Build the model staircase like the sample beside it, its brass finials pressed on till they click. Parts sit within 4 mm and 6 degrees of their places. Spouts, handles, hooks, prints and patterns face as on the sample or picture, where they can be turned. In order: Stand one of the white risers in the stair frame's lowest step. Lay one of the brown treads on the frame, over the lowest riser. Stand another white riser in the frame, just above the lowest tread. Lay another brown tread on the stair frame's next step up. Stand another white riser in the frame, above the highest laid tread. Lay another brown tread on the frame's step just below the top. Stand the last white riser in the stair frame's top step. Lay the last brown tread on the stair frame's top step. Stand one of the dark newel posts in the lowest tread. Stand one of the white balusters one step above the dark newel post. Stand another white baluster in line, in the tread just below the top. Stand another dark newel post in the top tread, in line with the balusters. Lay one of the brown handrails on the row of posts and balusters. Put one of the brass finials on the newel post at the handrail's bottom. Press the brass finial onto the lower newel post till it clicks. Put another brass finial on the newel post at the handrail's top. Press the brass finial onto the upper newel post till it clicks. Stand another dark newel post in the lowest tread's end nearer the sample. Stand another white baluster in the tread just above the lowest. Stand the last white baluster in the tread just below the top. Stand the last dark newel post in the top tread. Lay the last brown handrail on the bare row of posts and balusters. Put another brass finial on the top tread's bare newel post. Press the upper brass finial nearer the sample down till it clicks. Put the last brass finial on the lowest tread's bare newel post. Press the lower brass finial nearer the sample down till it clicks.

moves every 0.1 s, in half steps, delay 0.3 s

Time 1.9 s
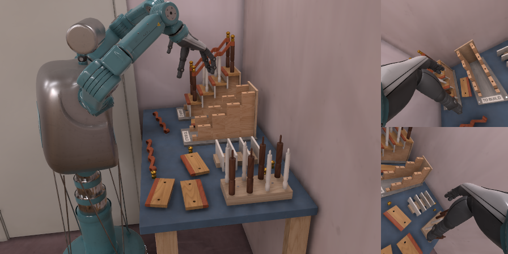C525 R504573523500600500590500544096t515488623i521606624m504606625e438562470 L489573622500600500410500456096t515512623i521394624m504394625e418551660

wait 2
R500502500 L500502500
Re501496496 Le500494503
Re501492493 Le499490504
Re499490492 L500500500e498486506
R500502500e499490492 Le499486507
Re501488490 Le499484507
Re502488489 Le499482507
Re502488489 Le498480509
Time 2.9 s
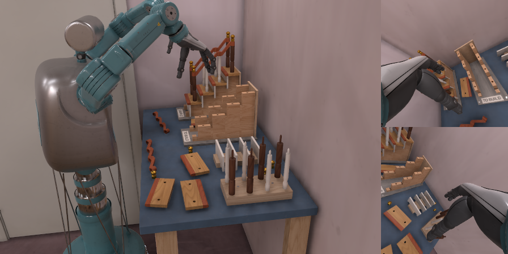C525 R504573523500600500590500544096t515488623i521606624m504606625e438560468 L489573622500600500410500456096t515512623i521394624m504394625e418549661

R500502500e502486489 L500502500e498478509
Re502486489 Le499476507
Re502488489 Le499476507
Re504488490 Le499476507
Re504490490 Le499476507
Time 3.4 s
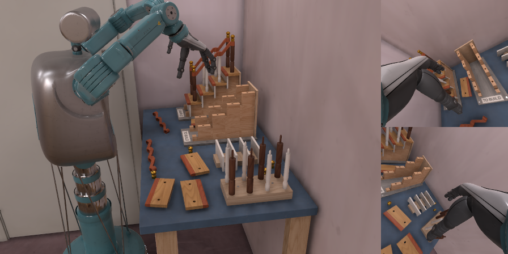C525 R504573523500600500590500544096t515488623i521606624m504606625e438557465 L489573622500600500410500456096t515512623i521394624m504394625e418544663

Re504490490 Le499476507
Re502490491 Le500476506
Re502488491 L500500500e500476506
Re497480492 Le500474506
Re491466492 L500500500e499474504
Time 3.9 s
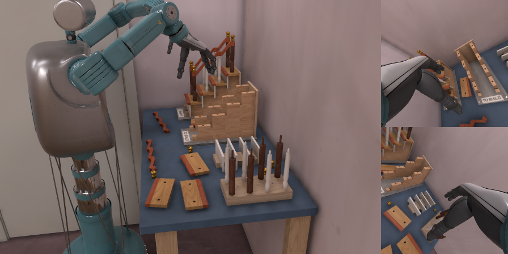C525 R504573523500600500590500544096t515488623i521606624m504606625e439554463 L489574622500600500410500456096t515512623i521394624m504394625e417538664

Re485458493 Le500474503
R500498500e484456494 L500500500e500476503
Re488462495 Le500480503
Re493470496 Le500484503
Re493474496 L500498500e500486503
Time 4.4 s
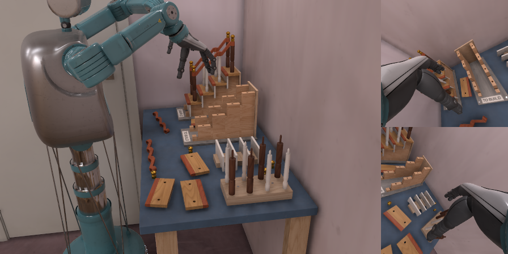C525 R504573523500600500590500544096t515488623i521606624m504606625e437547460 L489574622500600500410500456096t515512623i521394624m504394625e417531666

Le500486500
hold
R500498500e497490500 L500498500e500496500
hold
hold
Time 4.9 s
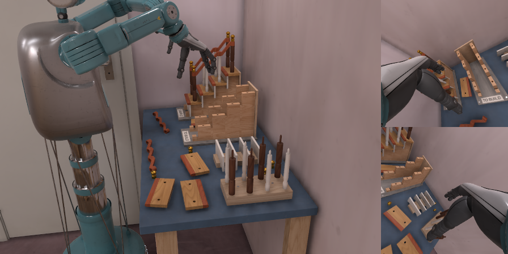C525 R504573524500600500590500544096t515488623i521606624m504606625e435539459 L489573622500600500410500456096t515512623i521394624m504394625e417526666

hold
hold
R507500501
R516504503
R532508509500498500500
R546512514501494498500
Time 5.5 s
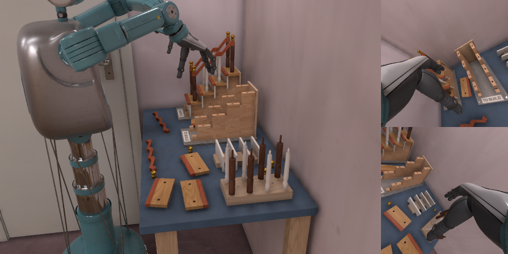C525 R504573524500600500590500544096t515488623i521606624m504606625e434538459 L489573622500600500410500456096t515512623i521394624m504394625e417526666

R565516516503488497500e575598530
R579520518504482495500e583614551
R590522525504478495500e583600566
R593522530502476494500e578574578
R590518530501478496500e570546579
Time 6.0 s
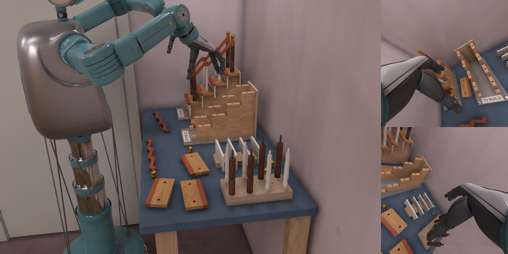C525 R514575526501600501588499548096t515488623i521606624m504606625e446552463 L489573622500600500410500456096t515512623i521394624m504394625e417526666

R586516526501482496500
R572514520
R558512516500496497500
R539506510
R523504507
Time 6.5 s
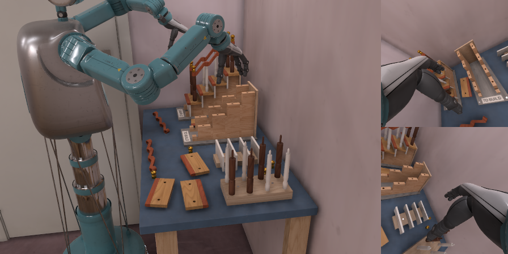C525 R537581533503600505577495564096t515488623i521606624m504606625e465569483 L489573622500600500410500456096t515512623i521394624m504394625e417526666

hold
R503500500
hold
hold
hold
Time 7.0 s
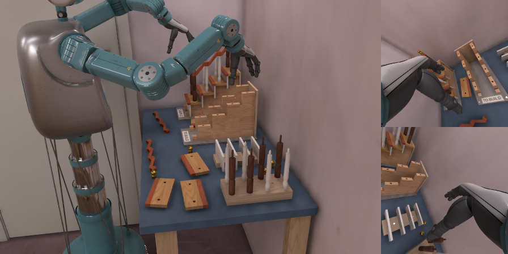C525 R547583536503600505575494566096t515488623i521606624m504606625e471570491 L489573622500600500410500456096t515512623i521394624m504394625e417526666

B500497494
B501492485
B501487474
B501482464
B501477454
B501473445
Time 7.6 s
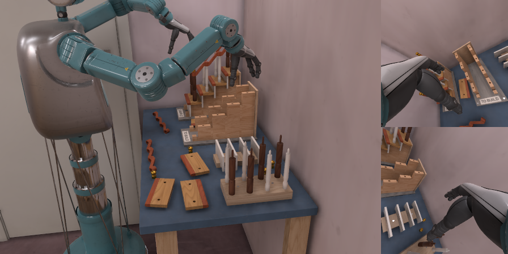C525 R546582529504600504577494563096t515488623i521606624m504606625e470570488 L491573617500600500409500459096t515512623i521394624m504394625e420526664

B501469438
B501466432
B501464428
B501462424
B500461422
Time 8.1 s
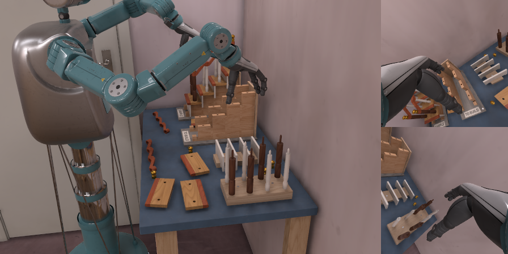C525 R539583482505600503588494546096t515488623i521606624m504606625e457570459 L503573580500600500403500478096t515512623i521394624m504394625e441526642

B500462422
B500463424
B501464427
B501465431
B501468437
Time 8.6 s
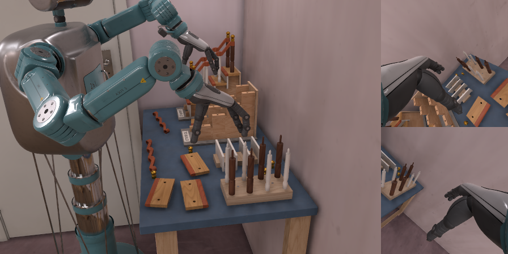C525 R512583418506600502598494519096t515488623i521606624m504606625e427570421 L506573522500600500400500507096t515512623i521394624m504394625e464526601

B501472444
B501477452
B501481461
B501486471
B501491481
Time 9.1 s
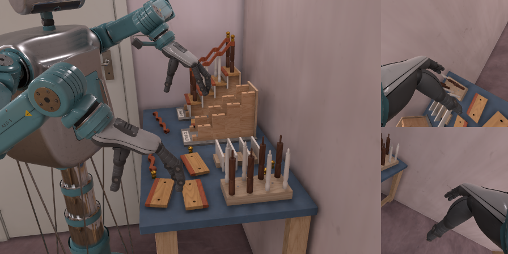C525 R476583373506600501600494494096t515488623i521606624m504606625e393570396 L495573475500600500405500531096t515512623i521394624m504394625e474526560

hold
hold
hold
hold
hold
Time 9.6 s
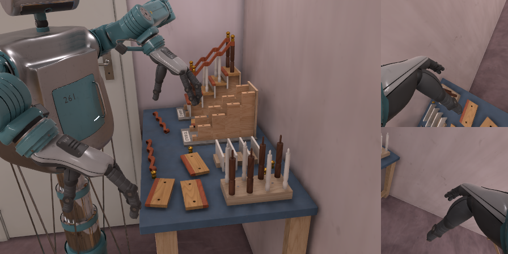C525 R462583361506600500599494487096t515488623i521606624m504606625e379570389 L489573461500600500408500538096t515512623i521394624m504394625e475526545

L505506504
L511512515t500498501i500502501m500503500
L523522528t500492501i500508501m500508500
L534532540t500489501i500511501m500512500
L546544553500498500500t500488500i500513500m500512500
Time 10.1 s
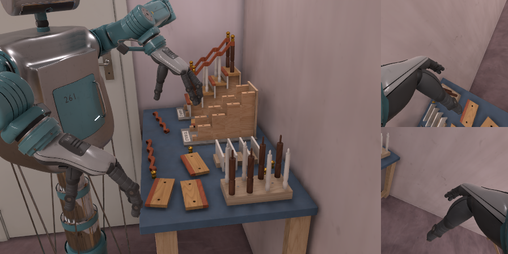C525 R463583362506600500599494487096t515488623i521606624m504606625e379570389 L490574463500600500408500538096t515512623i521394624m504394625e476526546

L554552563500496500500t500488500i500511500m500512500
L561558571500492500500t500488500i500512500m500512500e521524561
L562560572500488500500t500486500i500512500m500512500
L561560574500486500500t500487500i500512500m500512500
L562560572500484500500t500489500i500512500m500512500
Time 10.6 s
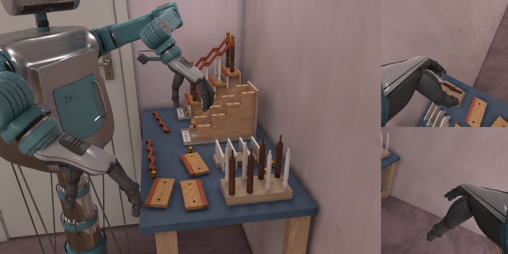C525 R463583362506600500599494487096t515488623i521606624m504606625e379570389 L501585476500600500407500536071t515496624i521411625m504410625e481532557

L564560573500482500500t500490500i500512500m500512500
L564560573501482498500t500491500i500505500m500510500
L562560572501484498500t500492500i500506500m500505500e503526542
L562560572500484500500t500497500m500504500
L562560572500484500500t500501500i500501500m500501500
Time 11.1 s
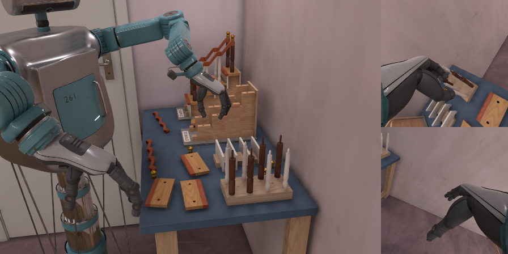C525 R463583362506600500599494487096t515488623i521606624m504606625e379570389 L518601495500600500403500523035t515479624i521430626m504429625e485540572

L564560573500482500500t500494499i500505499m500504499
L561560574500482500500t500498500i500501500m500501500
L559560575501484498500t500495499i500504499m500502499e498526524
L558562574501484498500t500501500i500499500m500499500
L559560575498484499500
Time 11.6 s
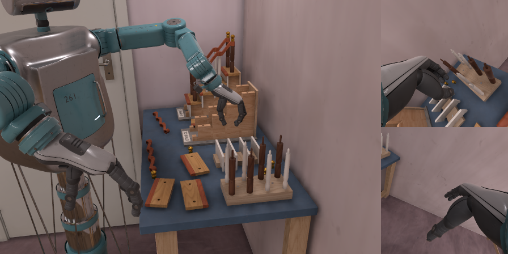C525 R463583362506600500599494487096t515488623i521606624m504606625e379569389 L535617514500600500400500507023t515473624i521434625m504434625e486549583

L558562574500484500500
L559562575501486498500
L559562572501490498500
L558560571498494499500i500499500e498532493
L550556564498496499500e499532489
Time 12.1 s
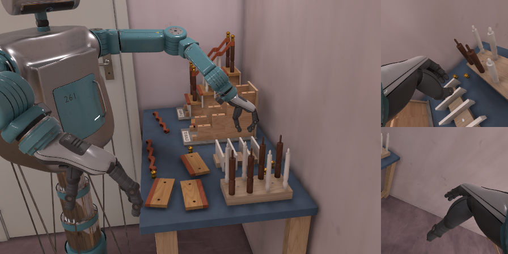C525 R463583362506600500599494487096t515488623i521606624m504606625e379569389 L550633534500600500400500493023t515472624i521435625m504434625e485557588

L542548555
L531540540
L522530527
L511524512
L503520503
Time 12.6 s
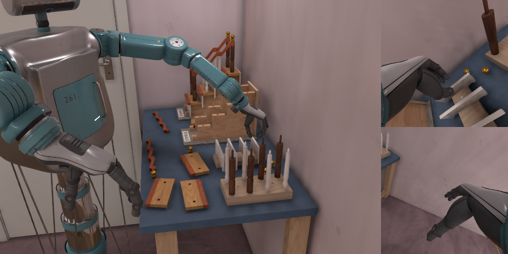C525 R463583362506600500599494487096t515488623i521606624m504606625e379570389 L564648551500600500401500489024t515472624i521434625m504434625e484567586

L500512500
hold
hold
hold
hold
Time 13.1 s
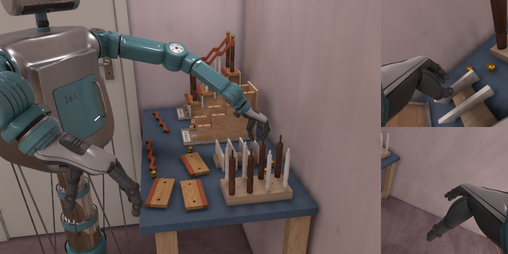C525 R463583362506600500599494487096t515488623i521606624m504606625e379570389 L566653554500600500401500489024t515472624i521434625m504434625e484572583

Le496514505
Le492526509
Le492530509
Le491528508
L500500500e490528505
Le490528502
Le490528499
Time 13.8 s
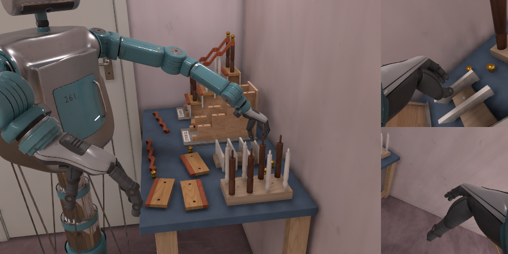C525 R463583362506600500599494487096t515488623i521606624m504606625e379570389 L566653554500600500401500489024t515472624i521434625m504434625e482576584

Le489528498
Le490528496
Le490528494
Le489528491
Le488528490
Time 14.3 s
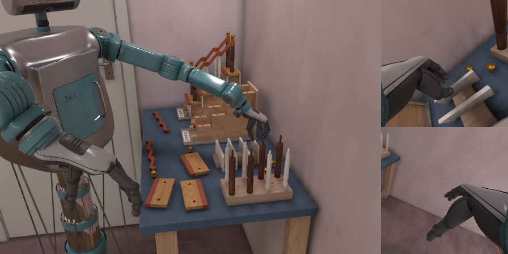C525 R463583362506600500599494487096t515488623i521606624m504606625e379569389 L566653554500600500401500489024t515472624i521434625m504434625e479584585

Le488526487
Le487526484
Le487524481
Le489524480
Le490522478
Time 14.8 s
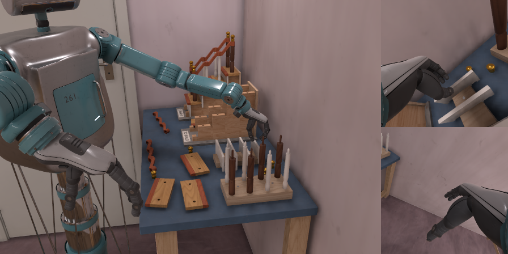C525 R463583362506600500599494487096t515488623i521606624m504606625e379570389 L566653554500600500401500489024t515472624i521434625m504434625e476591582

hold
Le496508489
hold
hold
hold
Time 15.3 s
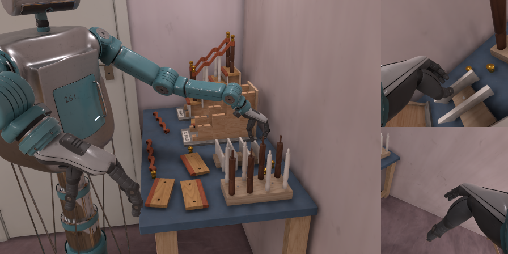C525 R463583362506600500599494487096t515488623i521606624m504606625e379570389 L566653554500600500401500489024t515472624i521434625m504434625e474596578

L499510502
L497520503
L499534502
L500544500t500498500i500502500m500502500
L500538500t500496500i500504500m500504500
